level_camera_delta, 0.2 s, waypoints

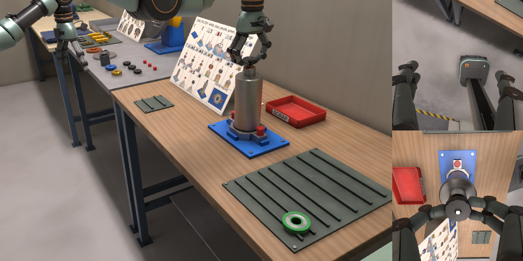R 143 313 963, 0 100 0, -85 0 -52, 31, tips 0 -25 129, 12 23 131, -12 22 131. L -446 371 1195, 0 100 0, 76 0 -65, 126, tips 0 75 145, 12 -74 147, -12 -74 147. Base. Camera 550, -1 48 88, 100 3 0

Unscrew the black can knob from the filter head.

R500499500500502500499t500499500i500501500m500501500 L500500500500500500500
